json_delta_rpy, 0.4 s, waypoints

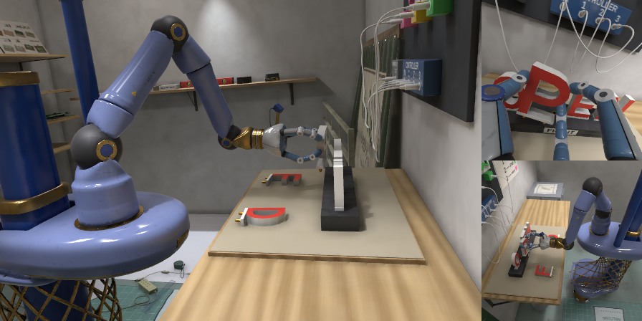R 517 311 164, 100 0 -8, -3 -97 -25, 56, tips 0 -62 147, 17 12 147, -23 12 147. Base. Camera 645 -701 379, -32 92 -24, 95 31 -9

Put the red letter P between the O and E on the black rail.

{"arm": {"position": {"x": 20.4, "y": -9.8, "z": -11.8}, "rotation": {"roll": -9.5, "pitch": -4.5, "yaw": 4.7}, "grip": 0.29, "thumb": {"thumb_x": 0.0, "thumb_y": 7.6, "thumb_z": 0.7}, "index": {"index_x": -4.2, "index_y": -5.6, "index_z": -2.5}, "middle": {"middle_x": 4.3, "middle_y": -4.8, "middle_z": -1.8}}, "base": {"forward": 0.1, "left": -0.2, "turn_left": 0.0}}
